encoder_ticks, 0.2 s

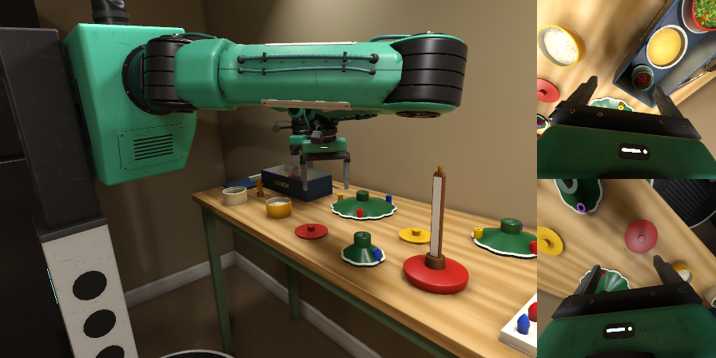R joints 80 61 -93 128 -102 83 -155, 442 -260 133, 0 1 -100, -67 74 0, 96. L joints 94 10 -111 86 95 -70 6, 585 -33 117, 0 1 -100, 93 37 1, 103. Torso joints 689. Base. Camera -184 -828 393, 59 76 -27, 78 -63 -9
2954,2745,987,3501,890,2989,283,96,3119,2156,787,3023,3133,1246,2121,103,689,0,0,2048

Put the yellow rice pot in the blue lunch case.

2958,2745,990,3503,895,2994,284,96,3139,2154,767,3120,3120,1270,2277,103,685,0,0,2048
